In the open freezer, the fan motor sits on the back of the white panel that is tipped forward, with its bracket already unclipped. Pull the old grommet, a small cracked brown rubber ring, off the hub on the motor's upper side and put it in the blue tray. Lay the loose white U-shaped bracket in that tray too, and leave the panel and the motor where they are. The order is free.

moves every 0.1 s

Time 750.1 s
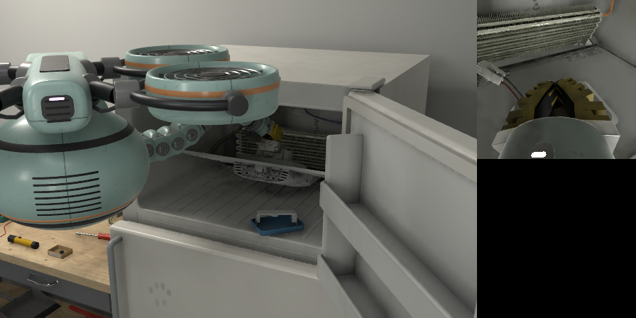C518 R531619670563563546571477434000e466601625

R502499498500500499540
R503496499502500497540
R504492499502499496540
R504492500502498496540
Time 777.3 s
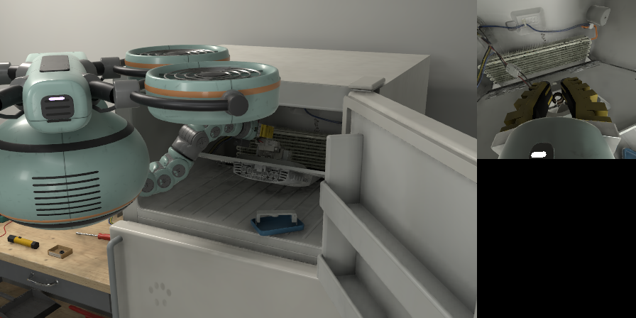C518 R521611654567533566572495430015e459621606

R491508449507501503500
R493506448503496502500
R496506448499492504500
R500507452495489506500
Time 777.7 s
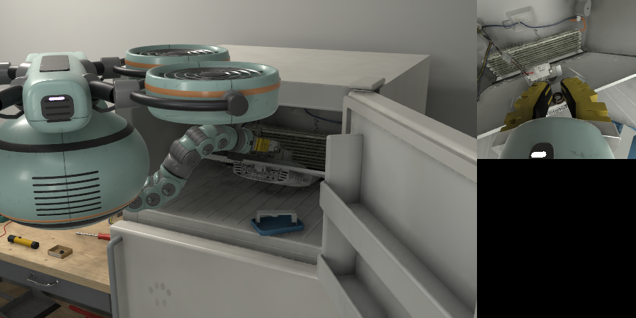C518 R518614633563533570574502433015e458626590

R504508458491488508500
R507509464488488509500
R508510469488487509500
R508511472488487508500
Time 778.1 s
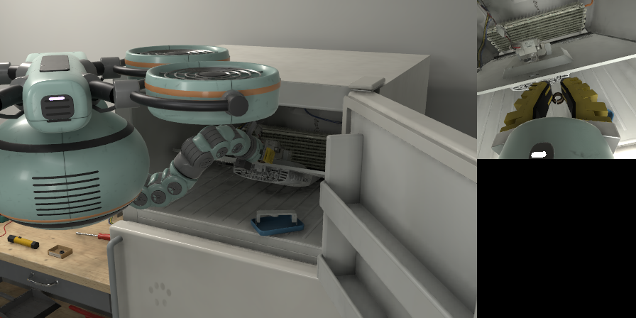C518 R520618617545550574585503447015e467618575

R508512474488488507500
R508513476487488506500
R506515477487487505500
R505516478487488504500
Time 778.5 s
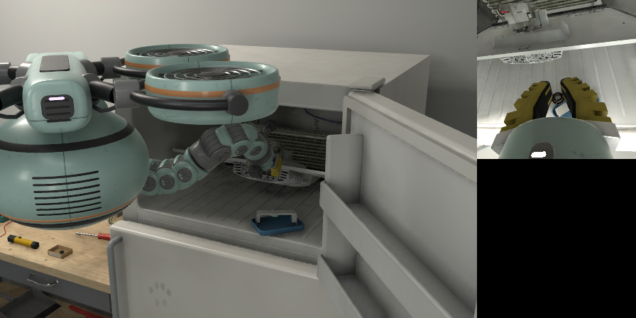C518 R523624607525566570593503464015e474607567

R503516478487488504500
R501516480486488503500
R499518480485488501500
R496520481485488501500
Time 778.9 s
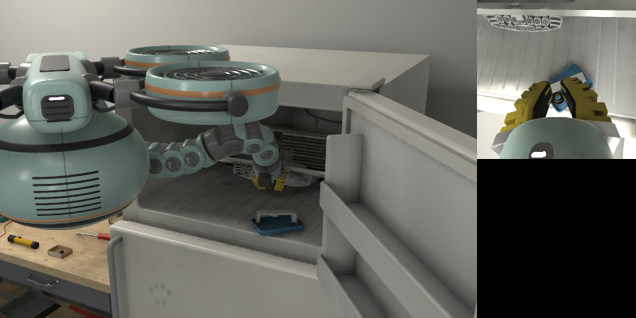C518 R524632598511580559598501481015e479598566

R494521480485488500500
R495524486488489499500
R496531494492493500500
R497532500495497500500
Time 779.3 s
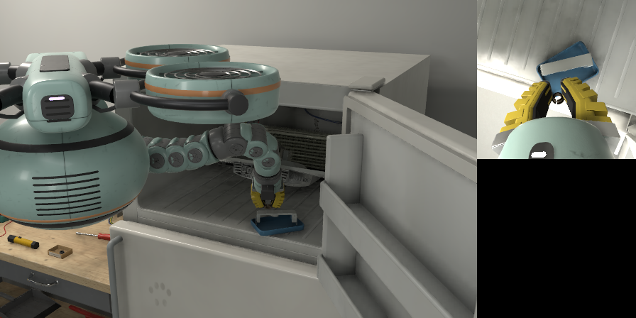C518 R522640592503588547600499495015e480598569

R498528503498499499500
R500518503
R501507502
hold
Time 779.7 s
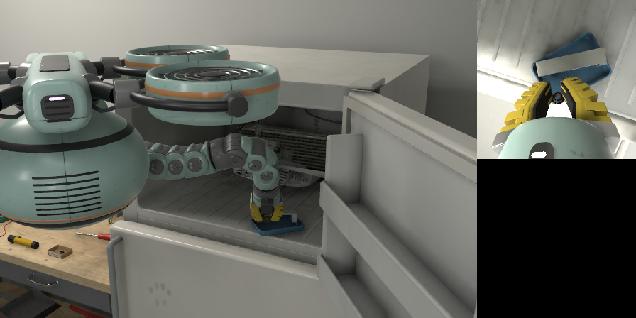C518 R522651593503589545600499497015e480604570

R500500500
hold
R499502501
R498504502499499501500
R497507503
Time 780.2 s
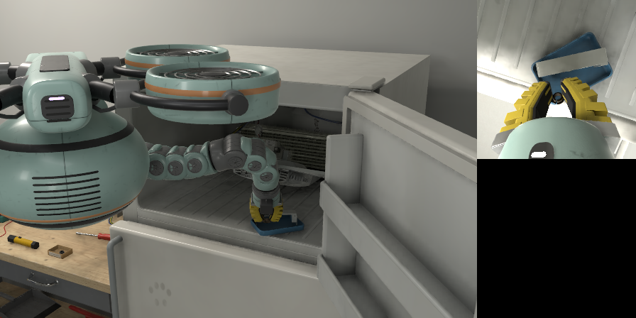C518 R521651594502590544600499497015e480604571

R498507504500499501500
R498506503500499501510
R499502502500500500506
hold
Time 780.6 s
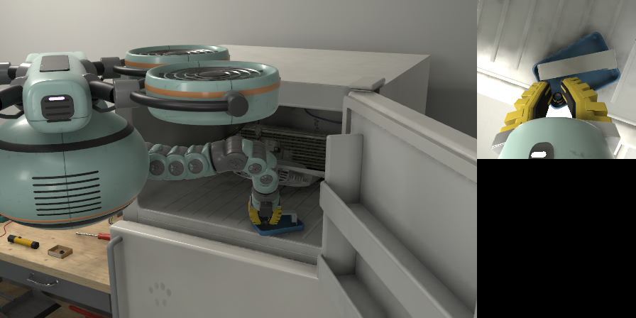C518 R520654595501590544600500498015e479605572

R500500500500500500500
hold
hold
hold
hold
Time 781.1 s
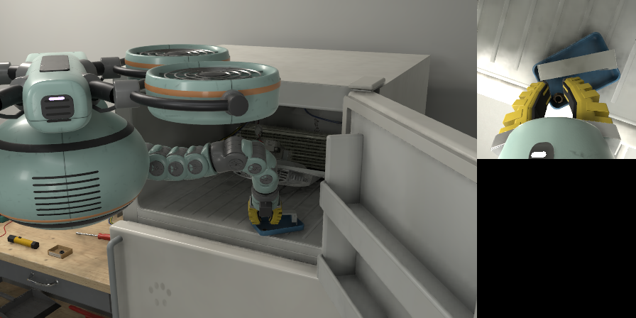C518 R520654595501590544600500498021e480605572

R500487497
R501474495501501500540
R504468493505503499540
R506470492510505499540
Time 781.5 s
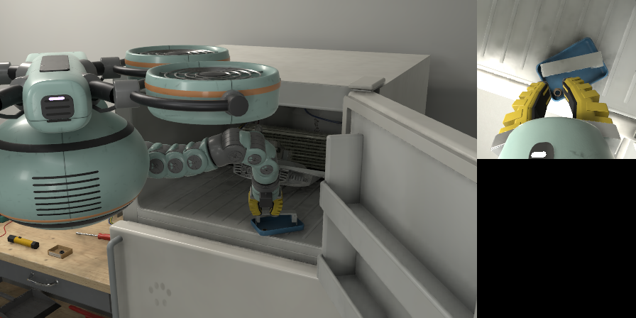C518 R521645593503588547600499496022e480601569

R508472489513508499540
R510475490515509498540
R510478491516510498540
R510479492516509498539e497491485
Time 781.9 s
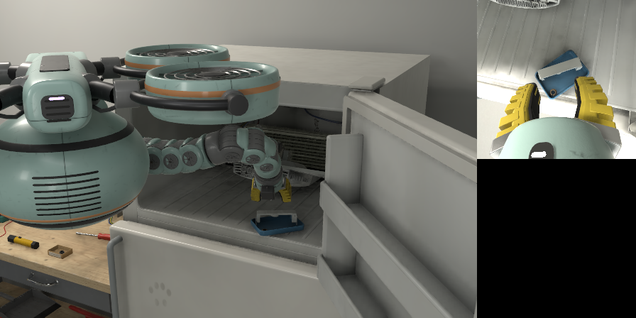C518 R525634589512577563599499483056e479597560

R509483492513507498500e498491487
R506487495509505498500e497495492
R502494497e498500495
R501499500501501500500e500501499
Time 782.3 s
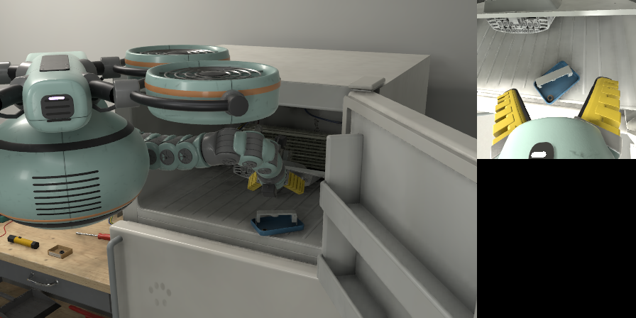C518 R528628587519567572597500475084e478594556

hold
hold
hold
hold
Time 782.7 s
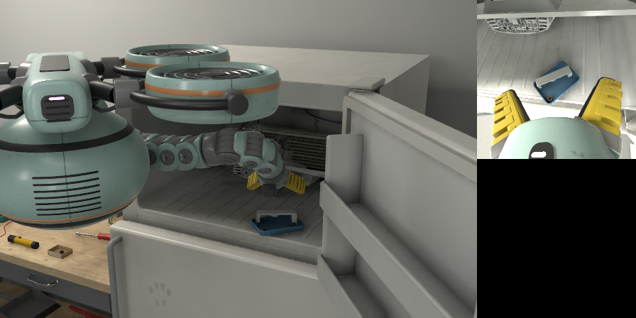C518 R528628587519567572597500475087e478595556

hold
hold
hold
hold
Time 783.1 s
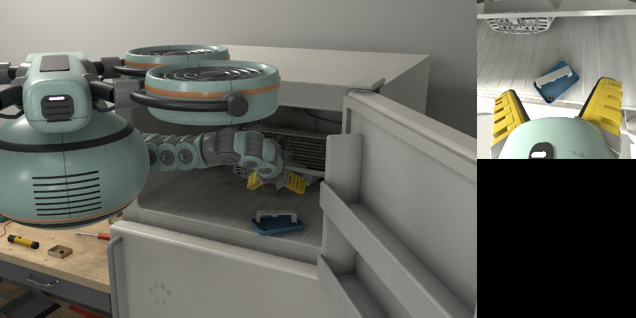C518 R528629587519567572597500475087e478595556

done
